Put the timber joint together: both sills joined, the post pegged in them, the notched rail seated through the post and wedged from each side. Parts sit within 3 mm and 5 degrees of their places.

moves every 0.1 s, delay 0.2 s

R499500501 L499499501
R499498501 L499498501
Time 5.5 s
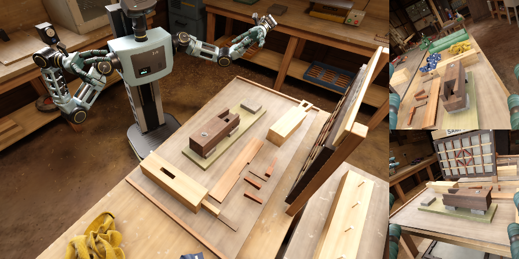C549 R408617431598507479478522405112t519434631i519566631m481566631r481434631e350689444 L562622489439507421430542557112t519566631i519434631m481434631r481566631e547675551

R499493501e500494500 L499493501e500493500
R499486501e500486500 L499486501e500486500
R499478501e500479500 L499478501e500478500
R499471501e499471499 L499470501e501472499
R499467501e497467498 L499467501e501468498
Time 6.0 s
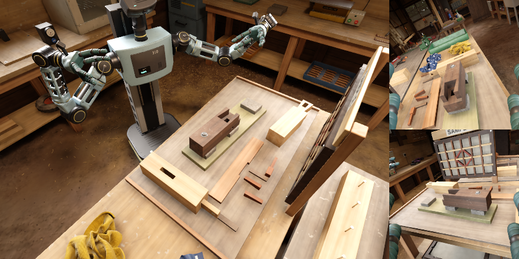C549 R408615431598507479478522405112t519434631i519566631m481566631r481434631e350686443 L562620489439507421430542558112t519566631i519434631m481434631r481566631e547672551

R499467501e498468499 L499467501e501468499
R499467501e498468499 L499468501e501469499
R499470501e500471500 L499470501e500471500
R500471501e500472500 L500471501e500471500
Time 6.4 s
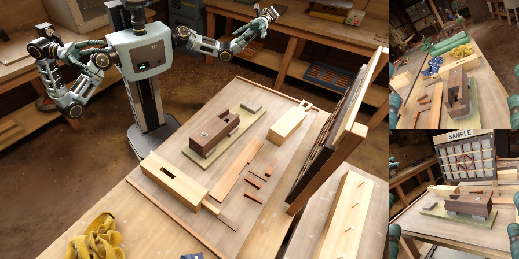C549 R408605432598507479478522405112t519434631i519566631m481566631r481434631e349676443 L561610489439507421430542558112t519566631i519434631m481434631r481566631e547662550

R500471501e500472500 L500471501e500471499
R499471501e500472500 L499470501e500471499
R499472501e501473501 L499472501e500472500
R499472501e501472501 L499471501e500471500
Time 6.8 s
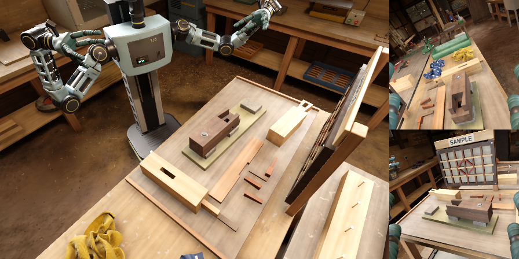C549 R408596432598507479478522405112t519434631i519566631m481566631r481434631e349667443 L562601489439507421430542558112t519566631i519434631m481434631r481566631e547653550

R499471501e501472501 L499471501e500471500
R499469501e500470500 L499469501e500469499
R499469501e500470500 L499469501e500470500
R499471501e501472500 L499471501e500471500
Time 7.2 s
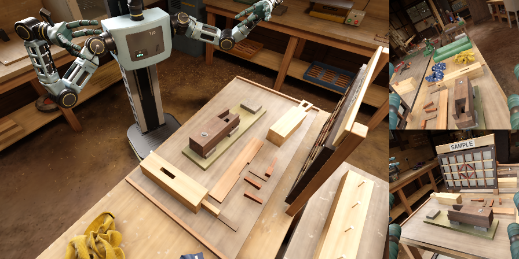C549 R408587432598507479478522405112t519434631i519566631m481566631r481434631e349658443 L562592490439507421430542558112t519566631i519434631m481434631r481566631e547644550

R499476501e504477502 L499476501e499475501
R499484501e504485502 L499483501e499482501
hold
hold
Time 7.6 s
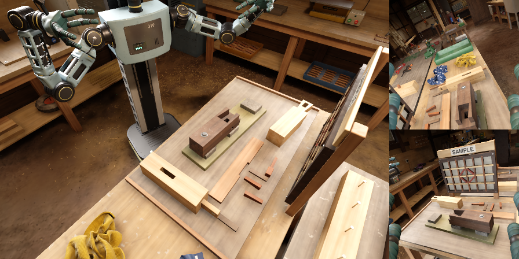C549 R408579432598507479478522405112t519434631i519566631m481566631r481434631e350650443 L562584490439507421430542558112t519566631i519434631m481434631r481566631e547636551

hold
hold
hold
L499499501 B502500498
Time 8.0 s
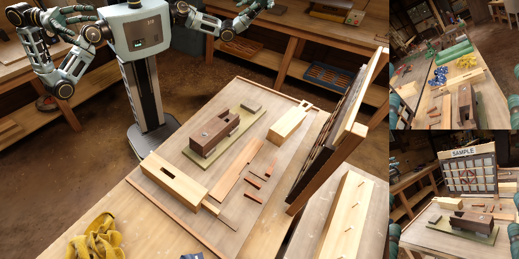C549 R408577431598507479478522405112t519434631i519566631m481566631r481434631e350650444 L562582489439507421430542558112t519566631i519434631m481434631r481566631e547635551

B511500493
B523501485
B536501477
R503501494 B545501470
B551501466
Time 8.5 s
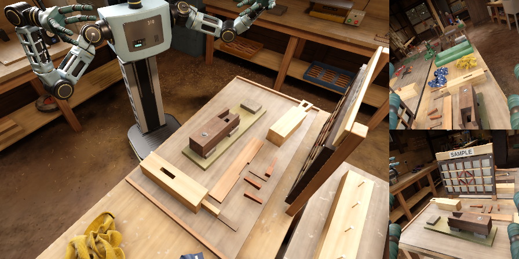C549 R408577428597507476475521405112t519434631i519566631m481566631r481434631e351649440 L563582482437507423431542559112t519566631i519434631m481434631r481566631e552635539

B554501464
B553500465
B548500468
B540500473
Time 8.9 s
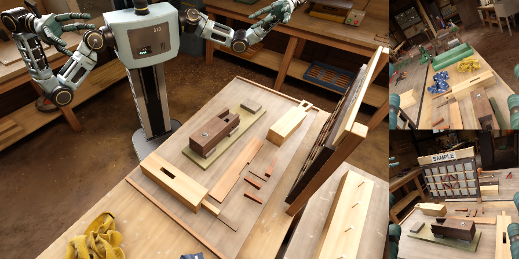C549 R410577410594507467466522409112t519434631i519566631m481566631r481434631e353649429 L569583448430507429438542566112t519566631i519434631m481434631r481566631e564635507

B529501480
B517501489
hold
hold
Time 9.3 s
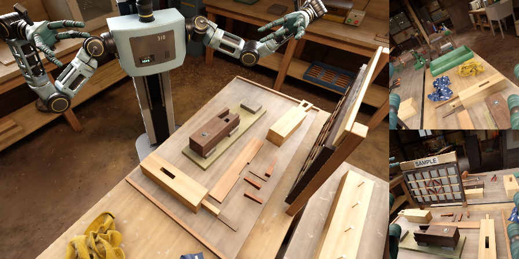C549 R409578398591507460459522411112t519434631i519566631m481566631r481434631e354649422 L571583424425507435443542571112t519566631i519434631m481434631r481566631e569635488

R499499503
hold
hold
hold
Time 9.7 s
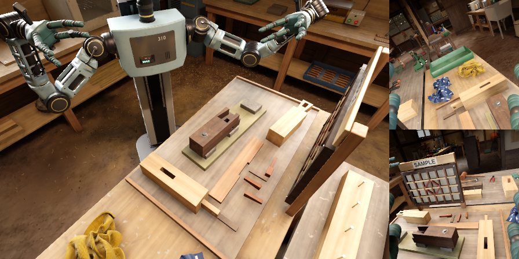C549 R408577400591507460459521411112t519434631i519566631m481566631r481434631e354649422 L571582426425507435443542570112t519566631i519434631m481434631r481566631e569635488

hold
hold
hold
hold
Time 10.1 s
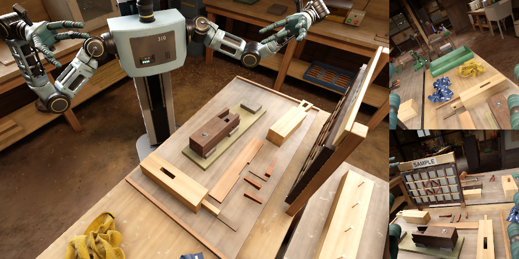C549 R409577399591507460459522411112t519434631i519566631m481566631r481434631e354649422 L571582424425507435443542571112t519566631i519434631m481434631r481566631e569635488

hold
L500500501500498500500t500495500i500505500m500505500r500495500
L500501502501495500500
L500502502502491499500t500495500i500505500m500505500r500495500
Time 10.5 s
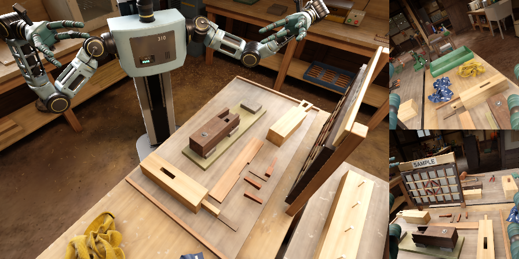C549 R409577399591507460459522411112t519434631i519566631m481566631r481434631e354649422 L571582424425507435443542571112t519566631i519434631m481434631r481566631e569635488

L501504502503486499500t500495500i500505500m500505500r500495500
L502506502504481498500t500495500i500505500m500505500r500495500
L503508501505477498500t500496501i500506502m500506502r500494502
L504509501506475498500t500487502i500520503m500520503r500480503
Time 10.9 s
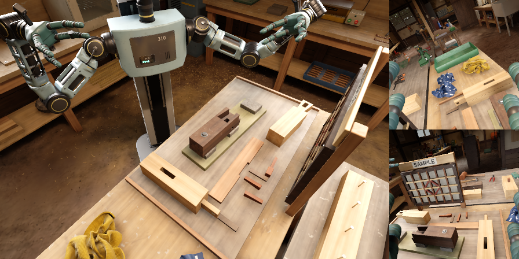C549 R409577399591507460459522411112t519434631i519566631m481566631r481434631e354649422 L571583424432509427436541565102t519559631i519441631m481441631r481559631e569638492

L505510501506474499500t500496501i500507501m500507501r500493501
L505511501506474500500t500490501i500516501m500516501r500484501
L505511501506474500500t500507498i500491497m500491497r500509497
L505512501506474500500e495513518
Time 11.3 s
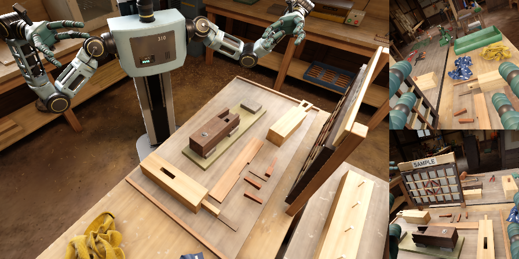C549 R409577399591507460459522411112t519434631i519566631m481566631r481434631e354649422 L573587424453515413421538549081t519550633i519453634m481453634r481547634e568643500

L506512501506474500500e496510516
L506513500506474501500e496508515
L507513500507474502500e497506515
L507513500506474502500
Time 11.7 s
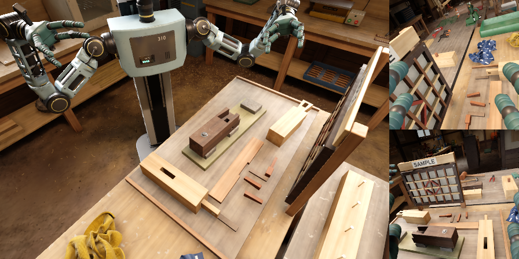C549 R409577399591507460459522411112t519434631i519566631m481566631r481434631e354649422 L576591424479521405411535527094t519556631i519446631m481446631r481554631e567647505

L507514500506474502500i500499500m500499500r500501500
L507515499506474503500
L508516499505474503500
L508516499505474504500
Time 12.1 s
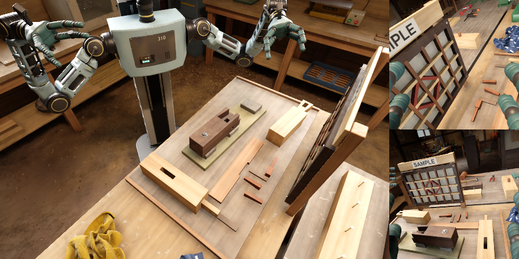C549 R409577399591507460459522411112t519434631i519566631m481566631r481434631e354649422 L579595423506528404405532504096t519557631i519444631m481444631r481556631e566648510

L509517499505474504500
L509518498505474504500
L509518498504474504500e506489502
L509518498504474505500e507487499
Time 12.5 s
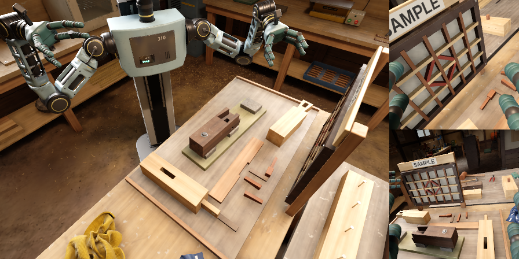C549 R409577399591507460459522411112t519434631i519566631m481566631r481434631e354649422 L582601423530534411406528479097t519557631i519443631m481443631r481556631e567646513

L509519498503474505500
L510520498503474505500
L510520498503474505500e510477496
L510521498502474506500e511471495
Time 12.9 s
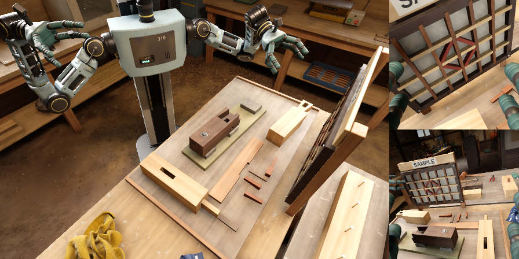C549 R409577399591507460459522411112t519434631i519566631m481566631r481434631e354649422 L586607422551540424414525455097t519557631i519443631m481443631r481556631e569642512

L510522498502473506500e511470492
L511523499501473507500e508475486
L512523499501473506500e505483479
L511523499501474506500e503489476
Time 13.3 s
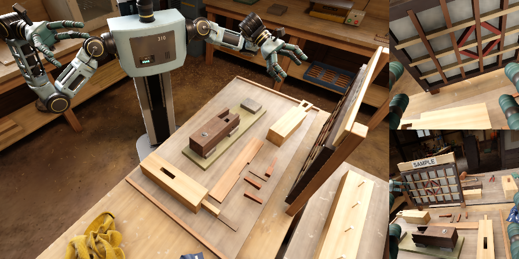C549 R409577399591507460459522411112t519434631i519566631m481566631r481434631e354649422 L589614421568545442429522433097t519557631i519443631m481443631r481556631e572634510

L511524498501474506500e501492473
L510524497500474506500e500493472
L510525497499474507500e499493472
L510526497499474506500e498493472
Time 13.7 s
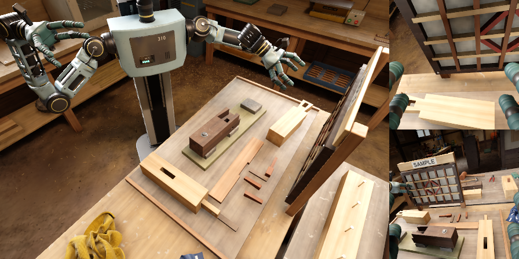C549 R409577399591507460459522411112t519434631i519566631m481566631r481434631e354649422 L593622420578551464449518416097t519557631i519443631m481443631r481556631e573631502

L510526497498474506500e498492475
L510527497498474506500e498486475
L510527497498474506500e500477480
L510528498497474506500e500471481
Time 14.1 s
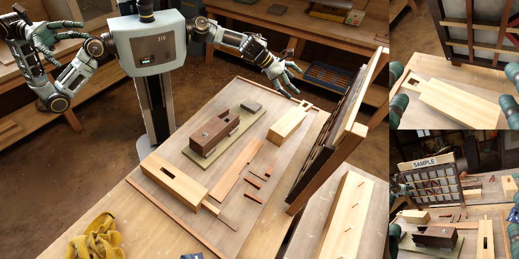C549 R409577399591507460459522411112t519434631i519566631m481566631r481434631e354649422 L597630420582556485473514405097t519557631i519443631m481443631r481556631e572628494

L510528499497474505500e498473479
L510528500496474505500e496479478
L510529500496474505500e494485477
L510530499495474505500e492491475
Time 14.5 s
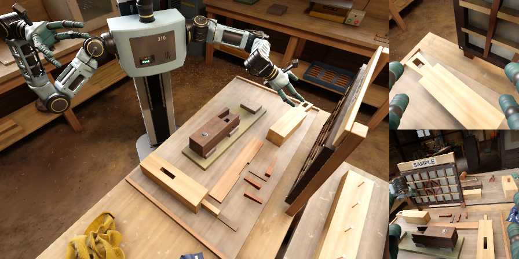C549 R409577399591507460459522411112t519434631i519566631m481566631r481434631e354649422 L600639419579561507500511401097t519557631i519443631m481443631r481556631e572620488

L509531499495474505500e490497473
L509531498495474504500e489496474
L508532499495474504500e488496474
L508532499494474503500e486498472
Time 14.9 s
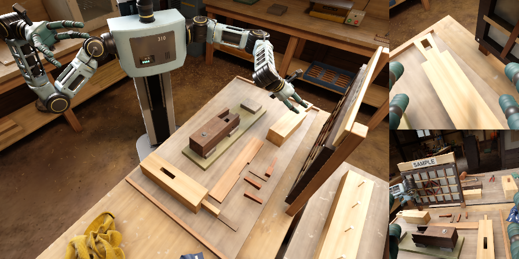C549 R409577399591507460459522411112t519434631i519566631m481566631r481434631e354649422 L603649419571566525527507404097t519557631i519443631m481443631r481556631e569618480

L507532499494474503500e484502473
L506532499494476502500e483506473
L506530499494478502500e483508475
L505523500495483501500
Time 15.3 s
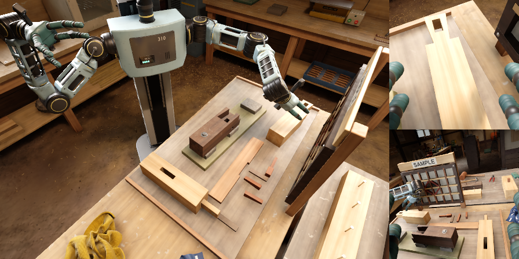C549 R409577399591507460459522411112t519434631i519566631m481566631r481434631e355649422 L605659418559570540553503415097t519557631i519443631m481443631r481556631e565618472

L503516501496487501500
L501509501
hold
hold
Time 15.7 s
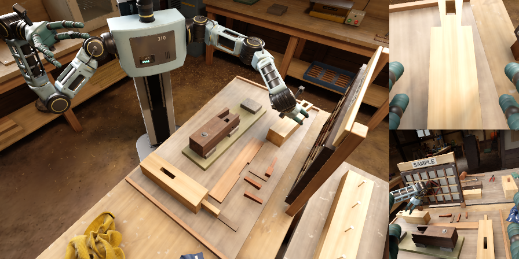C549 R409577399591507460459522411112t519434631i519566631m481566631r481434631e354649422 L606667418550573547568501427097t519557631i519443631m481443631r481556631e561620466

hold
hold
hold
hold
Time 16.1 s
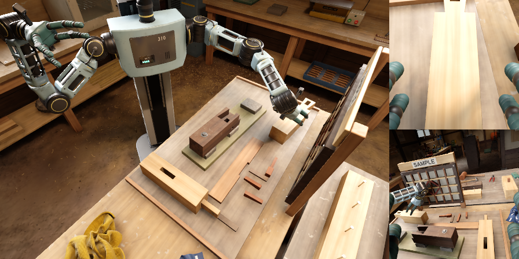C549 R409577399591507460459522411112t519434631i519566631m481566631r481434631e354649422 L606667418549573547569500428097t519557631i519443631m481443631r481556631e561620466

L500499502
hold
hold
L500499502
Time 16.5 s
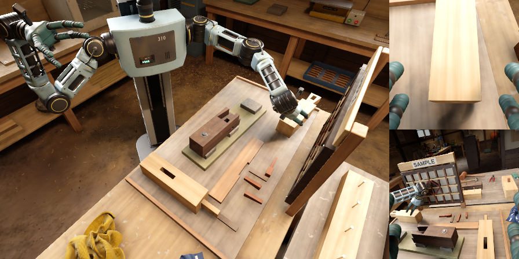C549 R409577399591507460459522411112t519434631i519566631m481566631r481434631e354649422 L606667418549573547569500428097t519557631i519443631m481443631r481556631e561620466

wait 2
L503499505
L508499509
L517500517
L526500525
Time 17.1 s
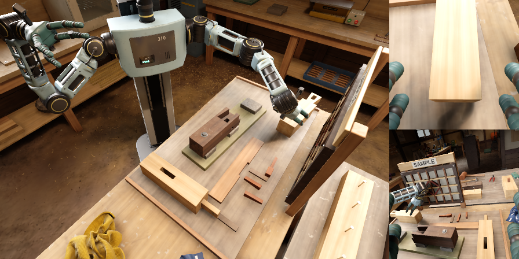C549 R409577399591507460459522411112t519434631i519566631m481566631r481434631e354649422 L607667418549573547569500428097t519557631i519443631m481443631r481556631e562620467

L533500531
L535500534
L530499530
L523499523
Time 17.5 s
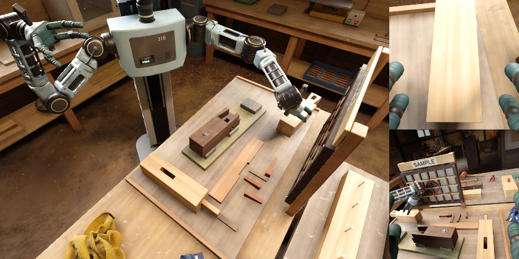C549 R409577399591507460459522411112t519434631i519566631m481566631r481434631e354649422 L615667425549573547569500428097t519557631i519443631m481443631r481556631e566620474

L513499514
hold
hold
hold
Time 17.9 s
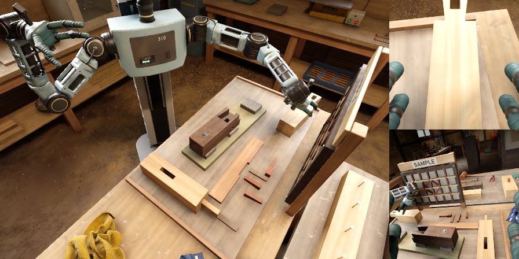C549 R409577399591507460459522411112t519434631i519566631m481566631r481434631e354649422 L622667432549573547569500428097t519557631i519443631m481443631r481556631e568620478

hold
L500501502
L501504502
L502509503500500499500
L503515504
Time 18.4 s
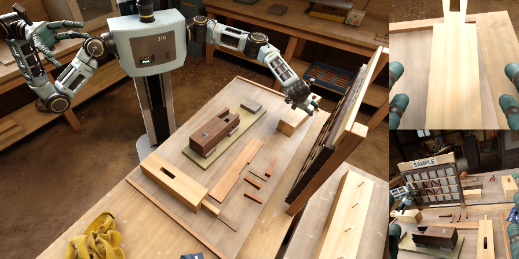C549 R409577399591507460459522411112t519434631i519566631m481566631r481434631e354649422 L622667433549573547569500428097t519557631i519443631m481443631r481556631e568620478

L504521505
L505527506
L506530507
L506532508
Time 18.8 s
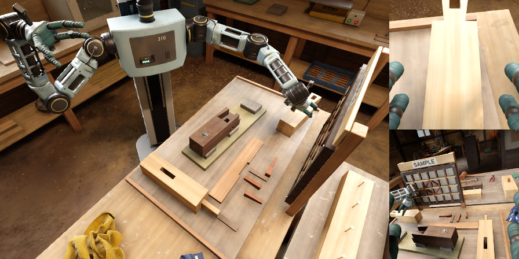C549 R409577399591507460459522411112t519434631i519566631m481566631r481434631e354649422 L623672433550573547569500428097t519557631i519443631m481443631r481556631e568622478

L506529507
L505525506t500494500i500506500m500506500r500494500
L503518504
L502511504i500506500m500506500r500494500
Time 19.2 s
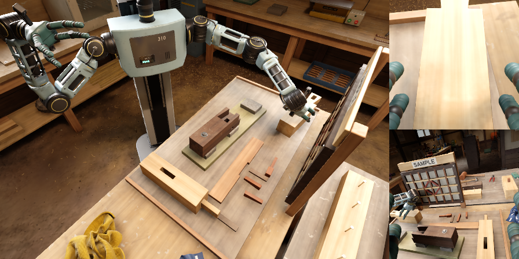C549 R409577399591507460459522411112t519434631i519566631m481566631r481434631e354649422 L625682435550573548569500428097t519556631i519444631m481444631r481556631e567626477

Lt500495500i500506500m500506500r500494500
L500502502t500494500i500506500m500506500r500494500
Li500506500m500506500r500494500
Lt500495500i500506500m500506500r500494500
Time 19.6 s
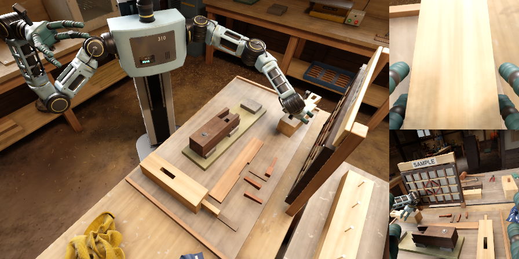C549 R409577399591507460459522411112t519434631i519566631m481566631r481434631e354649422 L626686436550573547569500428083t519549631i519451631m481451631r481549631e567627477

Lt500495500i500506500m500506500r500494500
Lt500494500i500506500m500501500r500494500
Li500508500m500508500r500492500
Lt500484499i500526498m500526498r500475498
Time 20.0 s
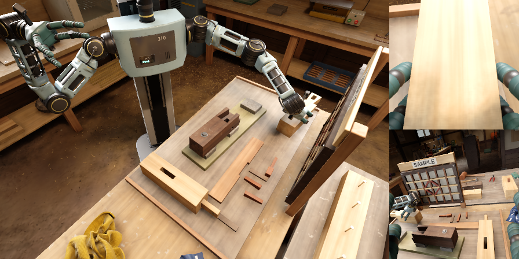C549 R409577399591507460459522411112t519434631i519566631m481566631r481434631e354649422 L626686436550573547569500428070t519543631i519456631m481456631r481543631e567627477

Lt500473496i500542491m500542491r500460491
Lt500469494i500547487m500547487r500455487
Li500545487r500455487
Lm500545487
L499498502
L499497502
L499492502
L499487502
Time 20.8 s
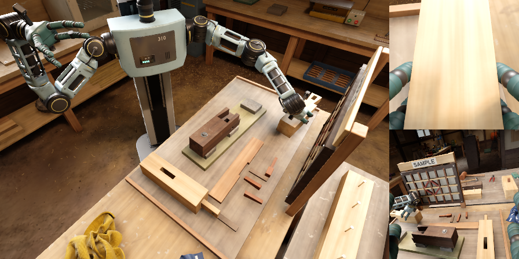C549 R409577399591507460459522411112t519434631i519566631m481566631r481434631e354649422 L626686436550573547569500428068t519542631i519458631m481458631r481542631e567627477

L499480501
L498475500
L498474500
L498478500
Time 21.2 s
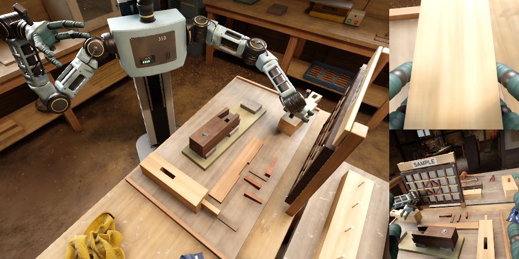C549 R409577399591507460459522411112t519434631i519566631m481566631r481434631e354649422 L627683436550573547569500428068t519542631i519458631m481458631r481542631e568625479

L498485501
hold
L498495501
hold
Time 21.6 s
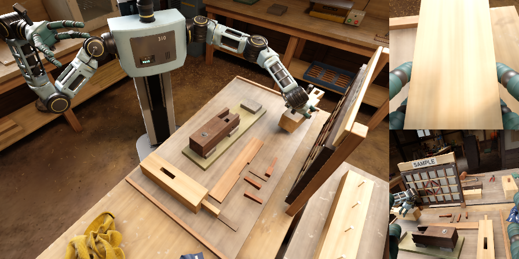C549 R409577399591507460459522411112t519434631i519566631m481566631r481434631e354649422 L626677436550573547569500428068t519542631i519458631m481458631r481542631e569623480

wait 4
L498497501
hold
hold
L498497500
hold
hold
hold
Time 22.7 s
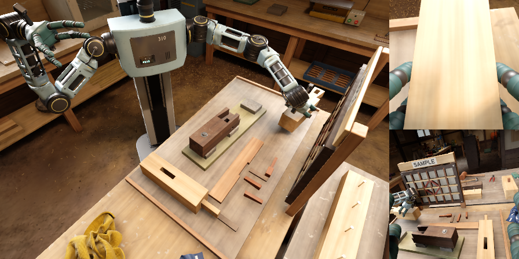C549 R409577399591507460459522411112t519434631i519566631m481566631r481434631e354649422 L626677436550573547569500428068t519542631i519458631m481458631r481542631e569623480

L498492501
L498484501
L497470501
L496455502
L495441502
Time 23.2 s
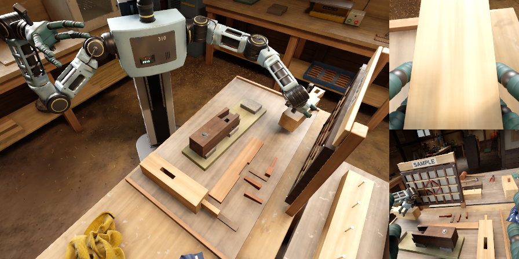C549 R409577399591507460459522411112t519434631i519566631m481566631r481434631e354649422 L626674436550573547569500428068t519542631i519458631m481458631r481542631e569622480

L494431502
L492425502
L490423502500500501500
L487423502501503503500e497461502
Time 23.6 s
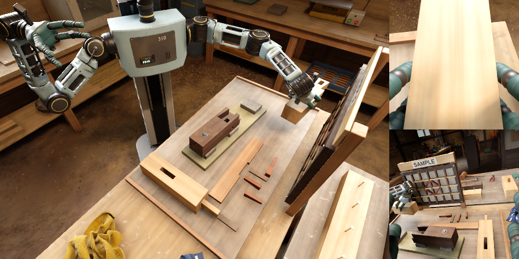C549 R409577399591507460459522411112t519434631i519566631m481566631r481434631e354649422 L625657436550573547569499428068t519542631i519458631m481458631r481542631e570615482

L485425502501505505500e494450502
L484430504502509508500e493448503
L484437505502511512500e490452505
L484446505502515514500e491459506
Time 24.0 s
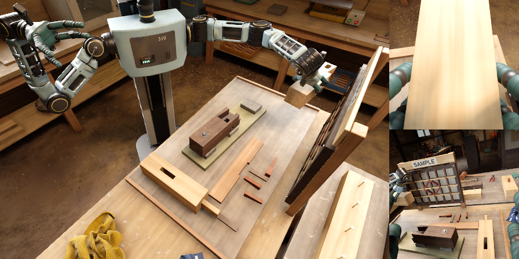C549 R409577399591507460459522411112t519434631i519566631m481566631r481434631e354649422 L622635436549574546566502425068t519542631i519458631m481458631r481542631e570602484

L486455504502517516500e490466506
L486461503502519517500e490471505
L487465503501519517500e491475504
L486467503501520516500e491478506
